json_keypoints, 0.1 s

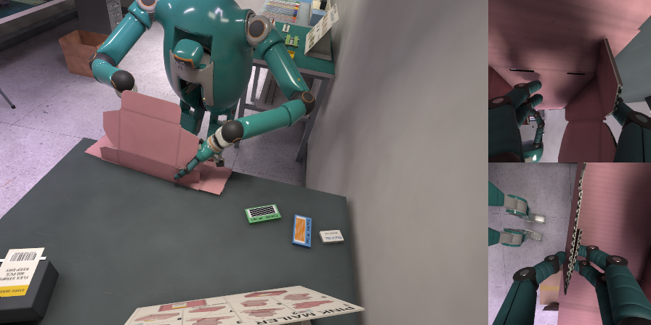R 412 -38 835, -5 24 -97, 97 26 2, 3, tips 0 -13 146, 12 12 145, -12 3 145. L 492 162 843, 27 -64 -72, 96 24 14, 87, tips 0 55 145, 12 -50 147, -12 -50 147. Base. Camera 1112 539 1558, -71 -18 -68, -35 93 12
{"right": {"points": [417.1, -67.6, 951.4, 400.4, -41.5, 834.9, 422.8, -35.5, 835.4], "thumb": [0.0, -12.8, 145.9], "index": [11.5, 12.4, 144.8], "middle": [-11.5, 2.5, 144.9]}, "left": {"points": [460.1, 238.1, 929.4, 543.5, 174.8, 850.0, 440.5, 148.7, 835.1], "thumb": [0.0, 54.7, 145.4], "index": [11.5, -49.9, 146.7], "middle": [-11.5, -49.6, 146.7]}, "base": [0.0, 0.0, 0.000]}

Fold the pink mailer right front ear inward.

{"right": {"points": [418.4, -64.2, 952.3, 403.8, -36.9, 836.0, 423.1, -31.7, 836.5], "thumb": [0.0, -3.3, 142.9], "index": [11.5, 12.0, 144.3], "middle": [-11.5, -7.0, 140.4]}, "left": {"points": [453.3, 238.1, 928.8, 529.1, 174.1, 847.4, 442.4, 150.7, 835.5], "thumb": [0.0, 43.8, 145.8], "index": [11.5, -50.2, 146.2], "middle": [-11.5, -49.8, 146.7]}}
